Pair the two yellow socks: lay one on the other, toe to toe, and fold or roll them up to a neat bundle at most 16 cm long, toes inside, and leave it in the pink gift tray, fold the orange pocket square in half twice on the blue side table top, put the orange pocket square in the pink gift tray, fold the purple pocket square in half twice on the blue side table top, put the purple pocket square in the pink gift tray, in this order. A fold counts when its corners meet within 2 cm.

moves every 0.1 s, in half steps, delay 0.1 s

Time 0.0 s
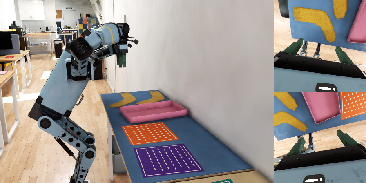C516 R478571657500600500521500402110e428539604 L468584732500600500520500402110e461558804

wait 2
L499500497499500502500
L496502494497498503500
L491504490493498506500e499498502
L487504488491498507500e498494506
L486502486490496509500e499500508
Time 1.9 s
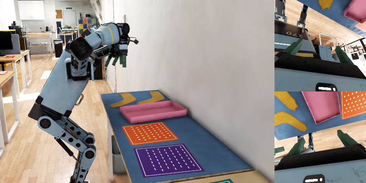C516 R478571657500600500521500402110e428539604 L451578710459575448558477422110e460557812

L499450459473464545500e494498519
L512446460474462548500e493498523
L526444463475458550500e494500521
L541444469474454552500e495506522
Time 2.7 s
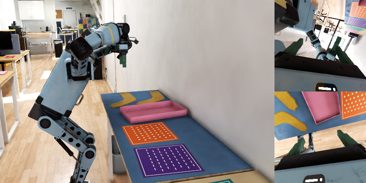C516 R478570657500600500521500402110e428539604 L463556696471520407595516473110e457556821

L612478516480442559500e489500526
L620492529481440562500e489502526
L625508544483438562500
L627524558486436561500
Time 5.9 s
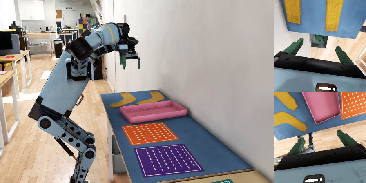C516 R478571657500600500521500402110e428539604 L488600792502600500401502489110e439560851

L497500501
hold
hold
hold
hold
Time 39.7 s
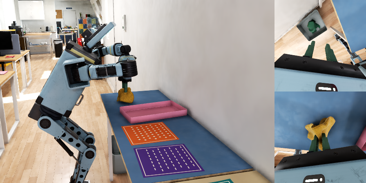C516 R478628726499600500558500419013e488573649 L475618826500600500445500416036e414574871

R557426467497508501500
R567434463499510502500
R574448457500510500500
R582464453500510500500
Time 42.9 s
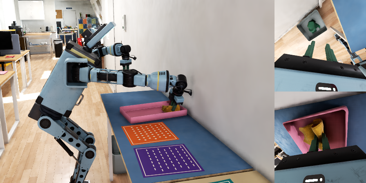C516 R557642662484591539531542415013e490589652 L475618826500600500445500416036e414573871

hold
hold
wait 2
R500498500500500500525
hold
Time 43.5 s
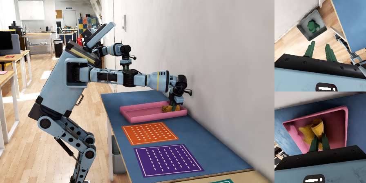C516 R557642662484591539532542415023e490589652 L475618826500600500445500416036e414573871

R503494497496500498500
R504490495491500496500
R503480493481500492500
R501468487474500489500
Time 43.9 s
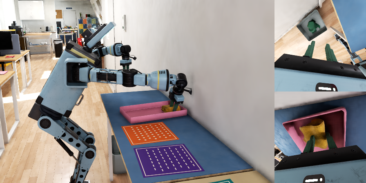C516 R558641661486593534532537413038e489588649 L475618826500600500445500416036e414573871

R498456488469498487500
R493448495464492483500
R473448508467482485500e474458448
R450452521475472488500e472460447
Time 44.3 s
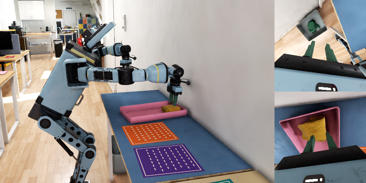C516 R555629660497600508541509409038e483580634 L475618826500600500445500416036e414573871

R426464533486462492500
R411476544493452497500
R398482549498444499500
R389482554501440503500
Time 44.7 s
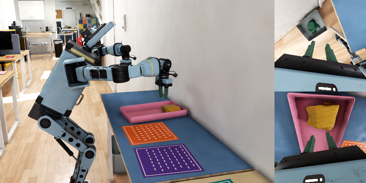C516 R537623669501600499569499427038e475577622 L475618826500600500445500416036e414573871

R384482557501438503500e475494466
R384482557501436503500e479490478
R395484552501442503500e486492486
R408486547500450504500e494496493
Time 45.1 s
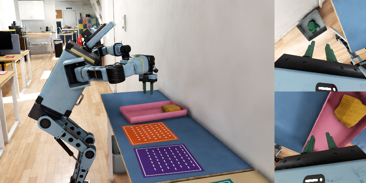C516 R515620679502600499592498460038e471575617 L475618826500600500445500416036e414573871

R429488536501462503500e498494499
R453494524501472503500
R475498514501484503500
hold
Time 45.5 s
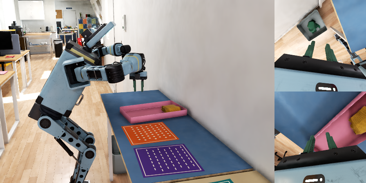C516 R502618686501600500599499485038e470574616 L475618826500600500445500416036e414573871

R497500501
hold
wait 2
B500498500
B500496500
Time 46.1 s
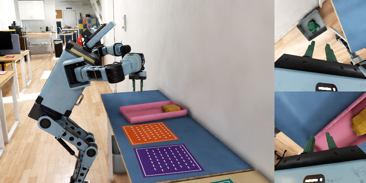C516 R501618686500600500599499485038e470574616 L475618826500600500445500416036e414573871

B499494500
B499492500
B499491500
B499489500
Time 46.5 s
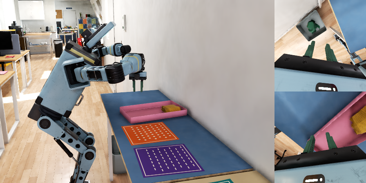C516 R502618683500600500599499485038e470574613 L475618823500600500445500416036e414573869

B499487501
B499486501
B499484500
B498482500
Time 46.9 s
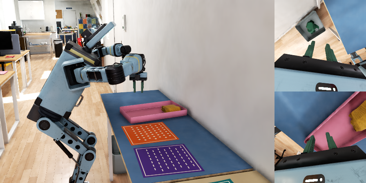C516 R502618677500600500599500485038e471574608 L476618817500600500445500416036e414573864

B498480500
B498479501
B498478501
B498476501
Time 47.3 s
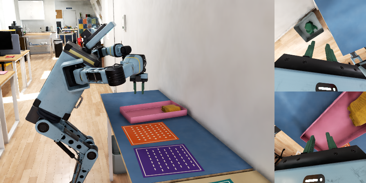C516 R503618669500600500599499486038e472574600 L477618809500600500446500416036e415573855

B498474500
R501500498 B498473500
B497472500
B497471501
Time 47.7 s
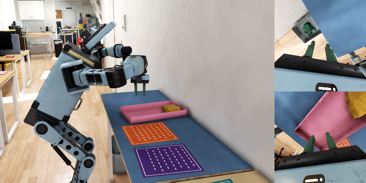C516 R505618658500600500599500486038e474574589 L478618798500600500446500416036e416573844

B497469501
B497468501
B497467501
B497466501
